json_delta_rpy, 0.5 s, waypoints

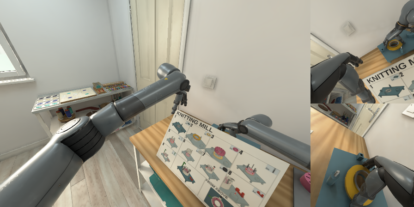R 541 -545 869, 1 -2 -100, 100 0 1, 96, tips 16 -14 121, 29 107 123, 6 110 123, -18 103 121. L 604 -233 1083, 0 1 -100, -65 76 0, 96, tips 17 13 122, 29 -106 123, 6 -107 125, -18 -107 121. Base. Head -10 27. Camera 140 -17 1362, 87 -16 -46, -18 -98 0

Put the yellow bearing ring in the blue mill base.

{"right": {"position": {"x": -0.2, "y": -0.3, "z": -3.2}, "rotation": {"roll": 0.0, "pitch": -0.1, "yaw": 0.0}, "grip": 0.95, "thumb": {"thumb_x": 0.4, "thumb_y": 14.9, "thumb_z": 3.9}, "index": {"index_x": 0.1, "index_y": -7.2, "index_z": 3.0}, "middle": {"middle_x": 0.0, "middle_y": -4.4, "middle_z": 0.7}, "ring": {"ring_x": 0.0, "ring_y": -2.6, "ring_z": 0.3}}, "left": {"position": {"x": -0.2, "y": -0.1, "z": -0.1}}, "base": {"forward": 0.2, "left": 0.0, "turn_left": 0.0}}
